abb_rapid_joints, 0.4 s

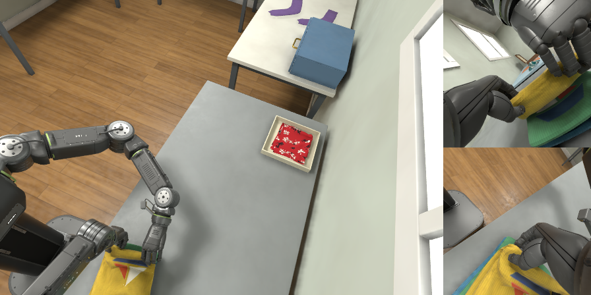R joints 106 3 -107 92 108 -65 -12, 415 84 887, 4 -47 -88, -9 88 -47, 5, tips 14 32 104, 17 50 105, 3 49 105, -11 46 102, -23 46 91. L joints 67 49 -75 86 143 -49 -78, 540 97 887, 6 -55 -83, -9 83 -56, 4, tips 14 -34 103, 18 -50 105, 3 -50 105, -11 -46 103, -23 -47 92. Torso joints 626. Base. Camera 726 12 1797, -9 54 -84, 95 31 10
T_ROB_R: MoveAbsJ [106.1,2.8,-107.0,91.6,108.5,-65.0,-12.5], vmax, fine, tool0;
T_ROB_R: g_MoveTo 5.2;
T_ROB_R: Set_thumb [14.2,31.6,103.7];
T_ROB_R: Set_index [16.8,50.1,105.0];
T_ROB_R: Set_middle [3.1,48.8,104.7];
T_ROB_R: Set_ring [-10.9,46.0,102.3];
T_ROB_R: Set_little [-22.8,45.9,91.4];
T_ROB_L: MoveAbsJ [67.5,48.6,-75.2,86.1,142.9,-49.4,-77.5], vmax, fine, tool0;
T_ROB_L: g_MoveTo 3.9;
T_ROB_L: Set_thumb [13.8,-33.6,103.1];
T_ROB_L: Set_index [18.1,-49.8,105.4];
T_ROB_L: Set_middle [3.0,-50.3,104.8];
T_ROB_L: Set_ring [-10.6,-45.6,102.7];
T_ROB_L: Set_little [-22.6,-46.6,91.7];
Set_torso [625.5];
Set_base [0.0,0.0,0.0];

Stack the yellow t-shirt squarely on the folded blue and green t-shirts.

T_ROB_R: MoveAbsJ [106.1,2.5,-107.3,91.7,108.0,-64.7,-12.0], vmax, fine, tool0;
T_ROB_R: g_MoveTo 0.0;
T_ROB_R: Set_thumb [14.1,46.6,97.8];
T_ROB_R: Set_index [16.7,39.8,101.4];
T_ROB_R: Set_middle [3.6,46.1,102.8];
T_ROB_R: Set_ring [-10.3,45.3,102.5];
T_ROB_R: Set_little [-22.7,45.9,91.4];
T_ROB_L: MoveAbsJ [66.9,48.5,-74.7,85.9,142.7,-49.7,-77.7], vmax, fine, tool0;
T_ROB_L: g_MoveTo 0.0;
T_ROB_L: Set_thumb [14.2,-46.4,97.9];
T_ROB_L: Set_index [17.3,-39.2,101.4];
T_ROB_L: Set_middle [3.3,-45.9,103.0];
T_ROB_L: Set_ring [-10.1,-44.5,101.8];
T_ROB_L: Set_little [-22.7,-47.4,91.7];
